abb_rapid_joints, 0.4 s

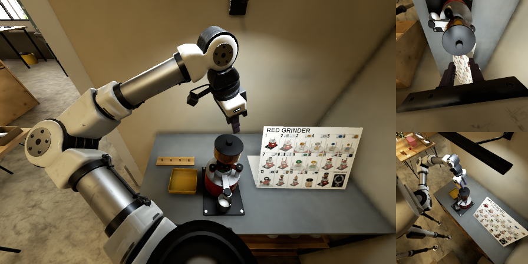R joints -62 102 54 124 59 91 -1, 587 -81 384, 13 -32 -94, 94 33 2, 33. Torso joints 668. Base. Head 4 44. Camera 252 5 664, 72 5 -69, 6 -100 0
MoveAbsJ [-61.9,102.2,53.6,123.9,59.4,91.4,-1.2], vmax, fine, tool0;
g_MoveTo 32.7;
Set_torso [668.0];
Set_base [0.0,0.0,0.0];
Set_head [3.7,43.6];

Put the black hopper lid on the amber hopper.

Stop;
